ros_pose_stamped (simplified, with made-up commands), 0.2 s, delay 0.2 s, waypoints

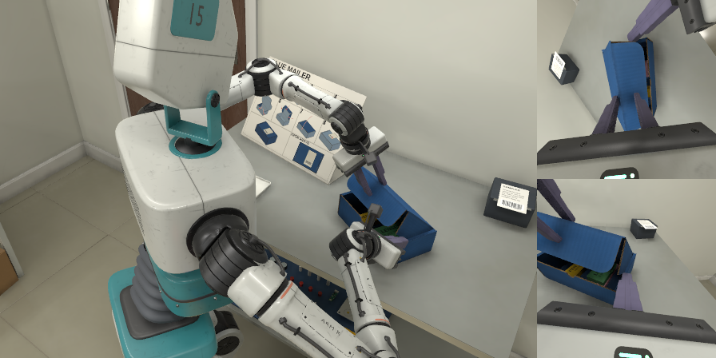R 540 -126 92, 83 22 -51, 26 -97 0, 0. L 543 15 174, 45 0 -89, -89 0 -45, 36. Base. Camera -132 -753 951, 34 72 -61, 91 -42 1
right_pose: {position: {x: 0.5398, y: -0.1258, z: 0.0921}, orientation: {x: -0.862, y: -0.113, z: -0.491, w: 0.064}}
right_gripper: {position: 0.0000}
left_pose: {position: {x: 0.5431, y: 0.0153, z: 0.1740}, orientation: {x: -0.688, y: 0.687, z: -0.164, w: 0.164}}
left_gripper: {position: 0.0363}
base: {forward: 0.0000, left: 0.0000, turn_left: 0.000}

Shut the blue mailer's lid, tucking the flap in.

right_pose: {position: {x: 0.5378, y: -0.1258, z: 0.0829}, orientation: {x: -0.867, y: -0.114, z: -0.480, w: 0.062}}
left_pose: {position: {x: 0.5440, y: 0.0166, z: 0.1656}, orientation: {x: -0.683, y: 0.681, z: -0.187, w: 0.186}}
left_gripper: {position: 0.0360}
